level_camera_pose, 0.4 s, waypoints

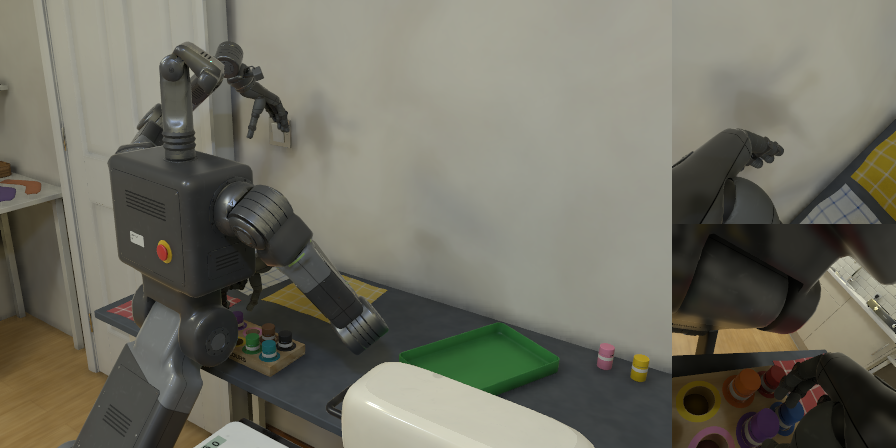R -238 746 1447, -18 98 -1, -98 -18 -8, 40, tips 15 20 124, 24 74 125, 6 74 125, -10 41 66, -22 39 60. L -183 387 1763, 0 100 0, -75 0 -67, 96, tips 15 12 123, 21 -106 124, 4 -106 125, -13 -107 122, -28 -104 102. Base. Camera 831, 0 35 94, 100 0 0
R440687612482598499402482492040t500500500i500500500m500500500r500500500l500500500 L454597691500600500425500433096t500500500i500500500m500500500r500500500l500500500 B500500500

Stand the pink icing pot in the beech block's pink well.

R457681618476597503404476514051t500495500i500505500m500506500r500499500
